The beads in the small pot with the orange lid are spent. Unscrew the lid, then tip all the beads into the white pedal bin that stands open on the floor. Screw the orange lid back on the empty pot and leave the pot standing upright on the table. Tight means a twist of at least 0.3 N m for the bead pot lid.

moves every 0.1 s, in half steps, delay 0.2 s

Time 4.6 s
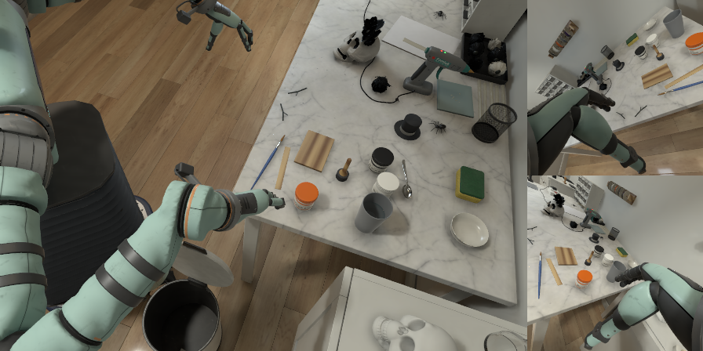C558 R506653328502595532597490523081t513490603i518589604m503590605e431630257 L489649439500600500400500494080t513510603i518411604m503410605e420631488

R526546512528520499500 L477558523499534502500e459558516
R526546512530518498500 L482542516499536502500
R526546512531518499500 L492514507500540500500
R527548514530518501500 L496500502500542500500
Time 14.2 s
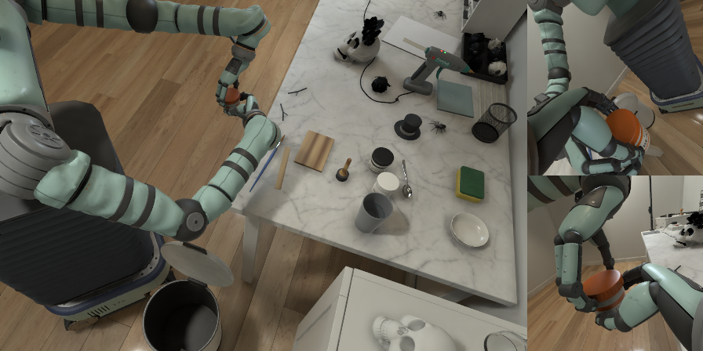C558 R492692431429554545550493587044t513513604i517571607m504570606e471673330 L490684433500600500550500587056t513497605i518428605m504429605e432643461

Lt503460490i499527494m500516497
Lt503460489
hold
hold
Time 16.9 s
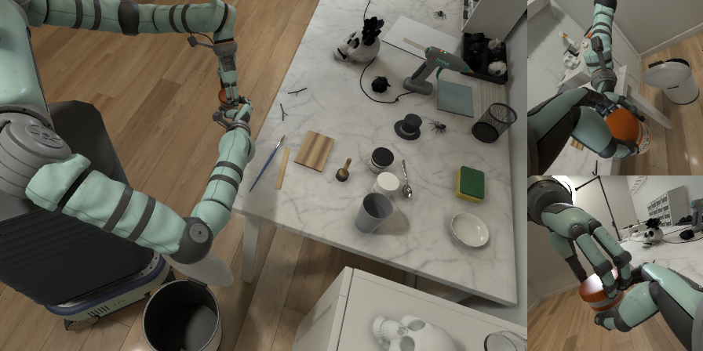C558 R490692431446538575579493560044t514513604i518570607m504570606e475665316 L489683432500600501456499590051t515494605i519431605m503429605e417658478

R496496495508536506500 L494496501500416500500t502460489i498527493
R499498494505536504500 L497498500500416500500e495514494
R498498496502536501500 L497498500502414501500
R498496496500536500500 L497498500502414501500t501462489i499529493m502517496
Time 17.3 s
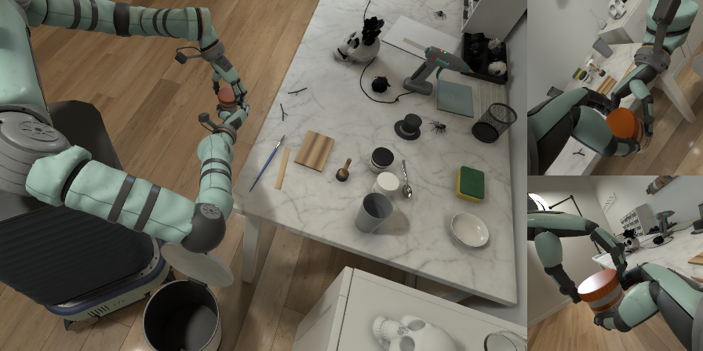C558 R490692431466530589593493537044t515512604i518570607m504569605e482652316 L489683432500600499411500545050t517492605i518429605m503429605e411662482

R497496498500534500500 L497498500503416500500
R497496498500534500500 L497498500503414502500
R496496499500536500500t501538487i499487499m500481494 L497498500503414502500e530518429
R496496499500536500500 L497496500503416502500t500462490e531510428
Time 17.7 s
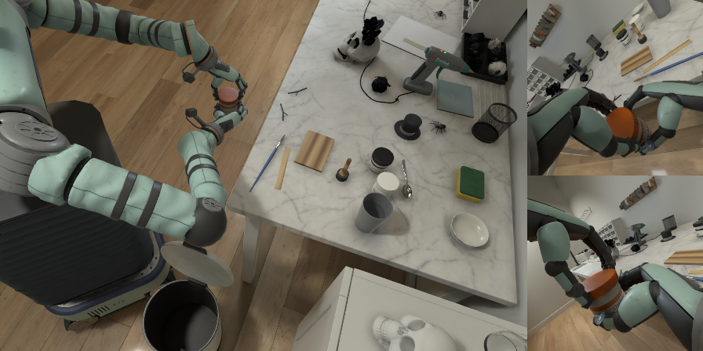C558 R489692431490529595599493512044t515511604i518569607m504568605e482653320 L489683431501600499402500482050t517492605i518429605m503429606e414665477

R494496501501536498500 L494498501503414502500e537486443
R496496502501532498500 L496496502503420502500t498462490e538472454
R498496503500522500500 L497494500504444501500e531472471
R499496502502514501500 L498494499503468500500e524460498
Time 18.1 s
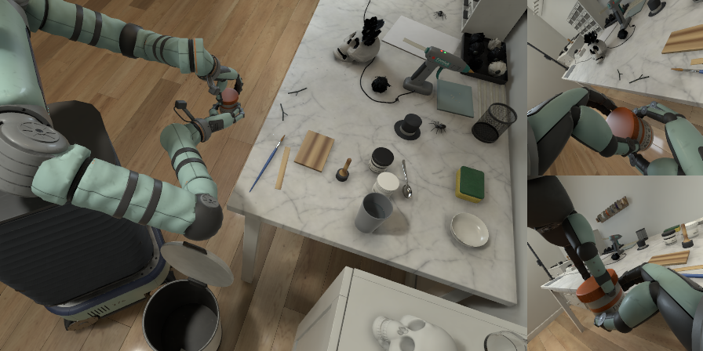C558 R489692430516530594599493486044t513511604i517569607m503568605e480660326 L489683431500600499433499426051t517492605i518429605m504429606e421666463

R499496502502512501500e490518510 L497494490502480501500e534420524
R498496503500510500500 L494494488502482504500e552336543
R498496503501510498500 L492496501499478504500e548300530
R499494507501510498500 L496492512498474503500e529334495
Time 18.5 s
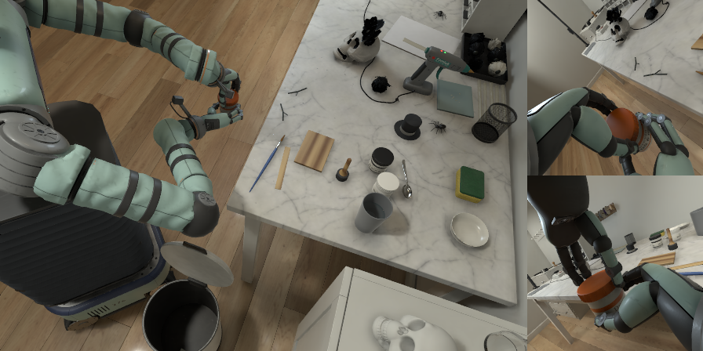C558 R489692430526530592597493475044t513512604i517569607m503568605e478664329 L490683430501600501453501411051t514492605i518429605m504428605e427655462

R498494506500510500500 L497490508498474503500e517378468
R498494503502514501500 L496494505498466503500e514382433
R498494503503520500500 L496492505500450503500e511386395
R496494502501518498500t506541485i500482496m501479495 L499484504500454500500e504426410
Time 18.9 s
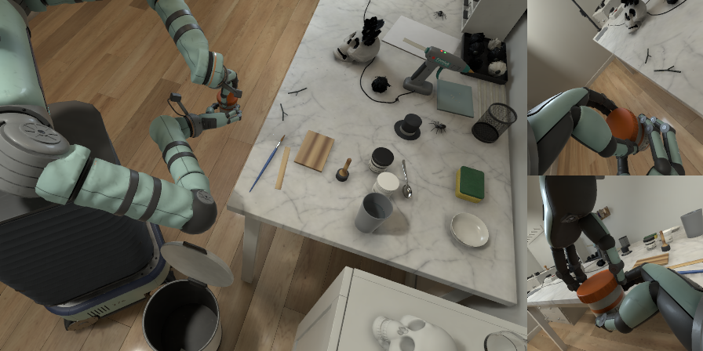C558 R489692430533530589594493468044t511512604i517569607m503568605e476667332 L489683431500600500472500404051t514493605i518430605m504429605e435619463

L500474503t499460489i499528494m501516496e500466457
L499476504500496500500
Rt504542484i500481496m500477494
hold
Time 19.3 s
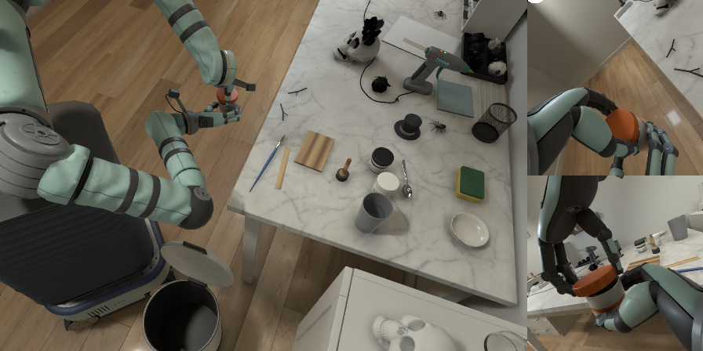C558 R489692430541530586591493459044t513512604i517569606m504569606e474669336 L490681431500600500496500400051t513494605i518431605m504429605e436601447

hold
Rt504543484i500479496m501476494 L498496499
hold
hold
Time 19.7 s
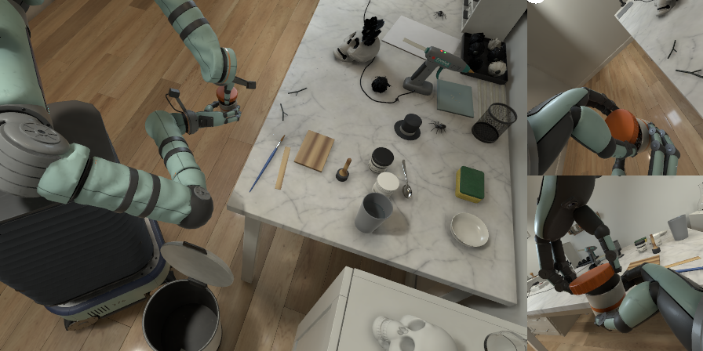C558 R489692430541529586591493459044t513512604i517569606m502568606e474669336 L490680432500600500496500400051t511494605i519431605m504429605e436600447

R499494502 L499498502t505460489i498526494
hold
hold
L497496500
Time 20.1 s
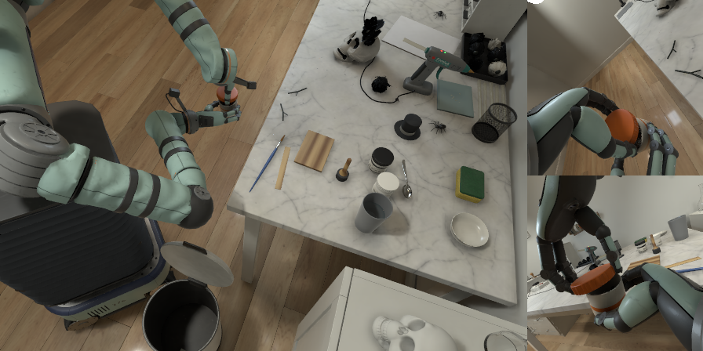C558 R489692430541529586591493459044t514512604i517569606m503568607e474669336 L490680432500600500496500400051t512494605i518431605m504429605e436600446

hold
hold
hold
hold
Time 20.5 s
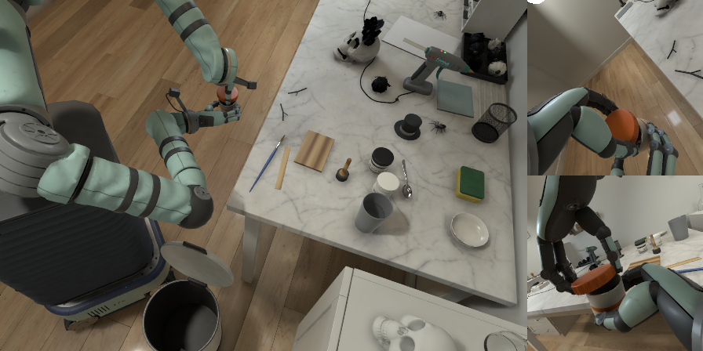C558 R489692430541529586591493459044t514512604i517569606m503568607e474669336 L490680432500600500496500400051t513494605i518431605m504430605e436600446

hold
hold
hold
hold
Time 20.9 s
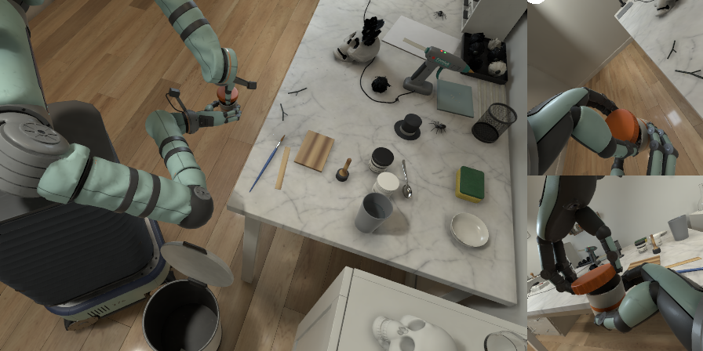C558 R489692430541529586591493459044t514512604i517569606m503568607e474669336 L490680432500600500496500400051t513494605i518431605m504430605e436600446

hold
hold
hold
hold
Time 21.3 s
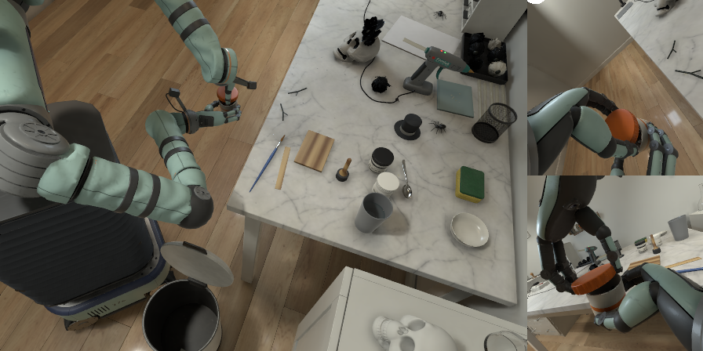C558 R489692430541529586591493459044t514512604i517569606m503568607e474669336 L490680432500600500496500400051t513494605i518431605m504430605e436600446

hold
hold
hold
hold
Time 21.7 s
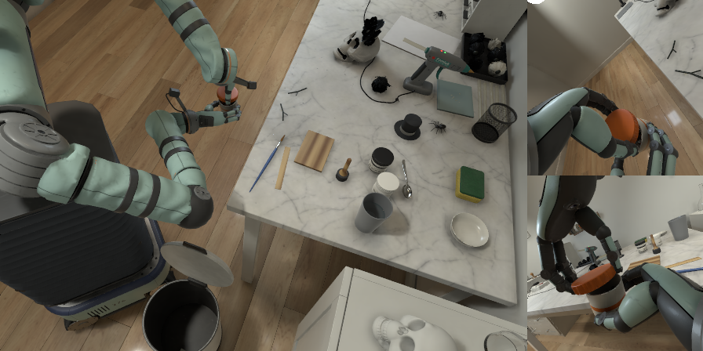C558 R489692430541529586591493459044t514512604i517569606m503568607e474669336 L490680432500600500496500400051t513494605i518431605m504430605e436600446

hold
hold
hold
hold
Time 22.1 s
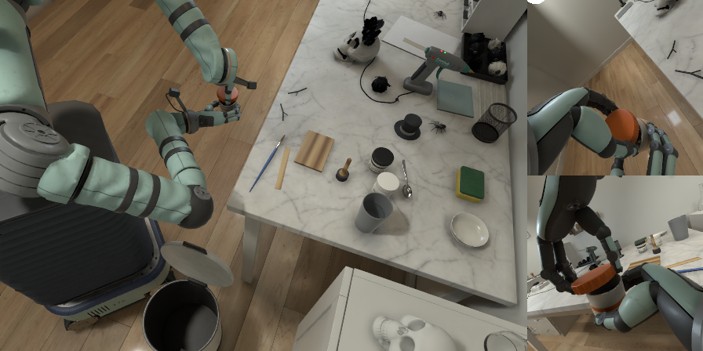C558 R489692430541529586591493459044t514512604i517569606m503568607e474669336 L490680432500600500496500400051t513494605i518431605m504430605e436600446

hold
Lt505459489
hold
hold
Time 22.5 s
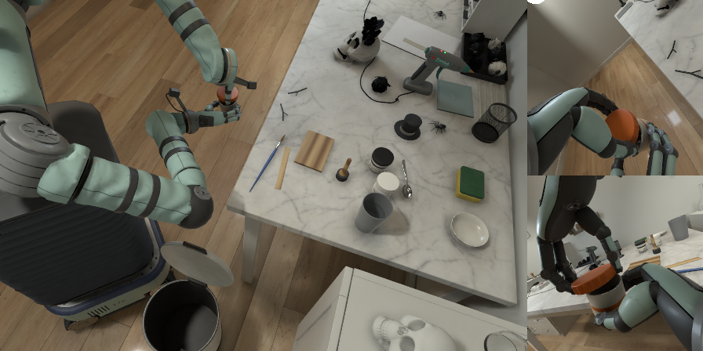C558 R489692430541529586591493459044t514512604i517569606m503568607e474669336 L490680432500600500496500400051t513494605i518431605m504430605e436600446

hold
hold
hold
Lt501459489
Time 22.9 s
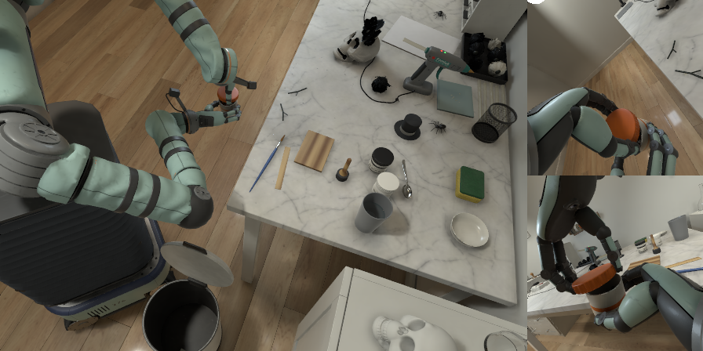C558 R489692430541529586591493459044t514512604i517569606m503568607e474669336 L490680432500600500496500400051t515494605i518431605m504430605e436600446

hold
hold
hold
hold
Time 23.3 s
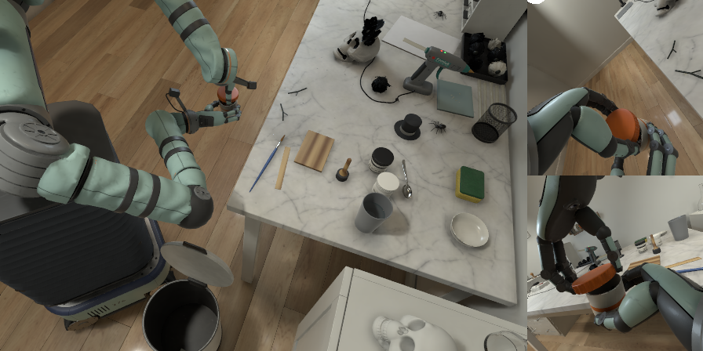C558 R489692430541529586591493459044t514512604i517569606m503568607e474669336 L490680432500600500496500400051t515494605i518431605m504430605e436600446

hold
hold
hold
hold
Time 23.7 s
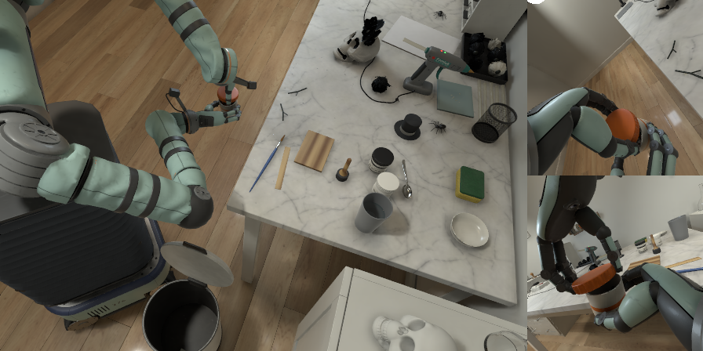C558 R489692430541529586591493459044t514512604i517569606m503568607e474669336 L490680432500600500496500400051t515494605i518431605m504430605e436600446

hold
Lt500459489
hold
hold
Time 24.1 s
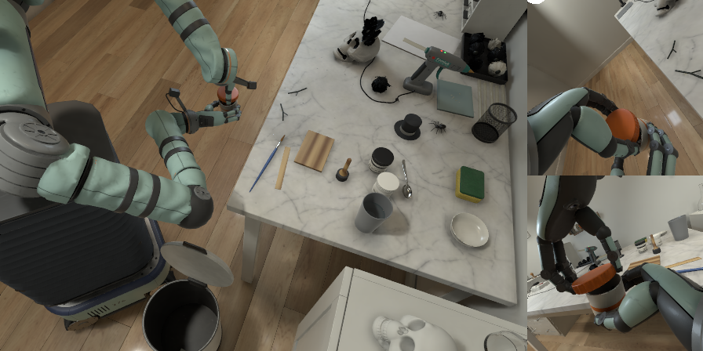C558 R489692430541529586591493459044t514512604i517569606m503568607e474669336 L490680432500600500496500400051t515494605i518431605m504430605e436600446

hold
hold
hold
hold
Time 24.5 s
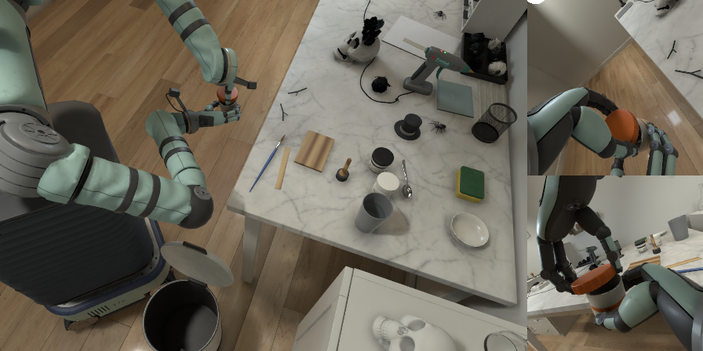C558 R489692430541529586591493459044t514512604i517569606m503568607e474669336 L490680432500600500496500400051t512494605i518431605m504430605e436600446

hold
hold
hold
hold
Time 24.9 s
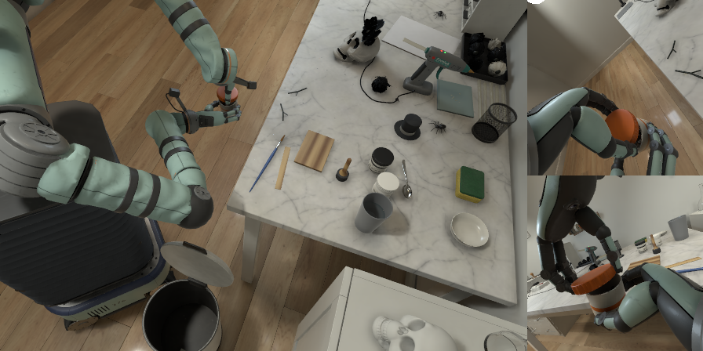C558 R489692430541529586591493459044t514512604i517569606m503568607e474669336 L490680432500600500496500400051t512494605i518431605m504430605e436600446

Lt504459489m500515496
hold
hold
hold
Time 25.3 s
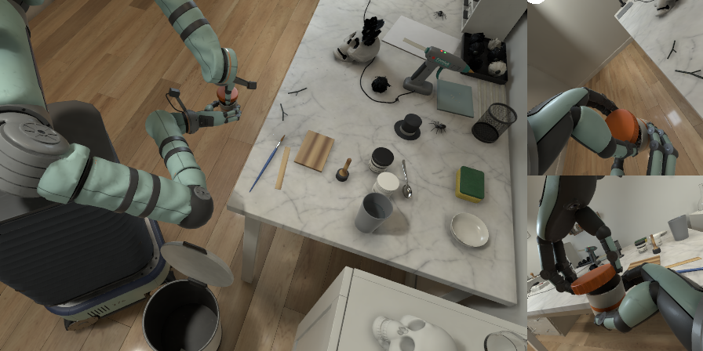C558 R489692430541529586591493459044t514512604i517569606m503568607e474669336 L490680432500600500496500400051t512494605i518431605m504430605e436600446

hold
hold
hold
hold
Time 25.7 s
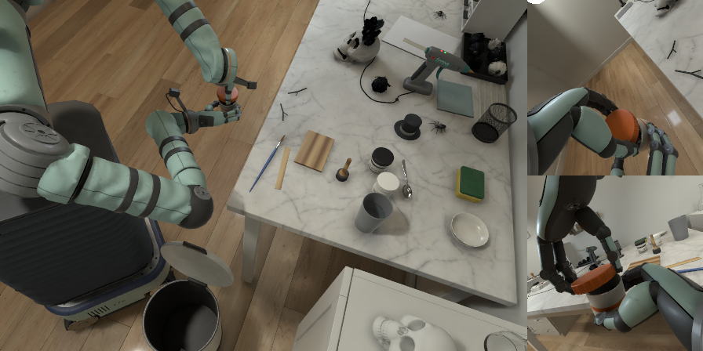C558 R489692430541529586591493459044t514512604i517569606m503568607e474669336 L490680432500600500496500400051t513494605i518431605m503430605e436600446

hold
hold
hold
hold
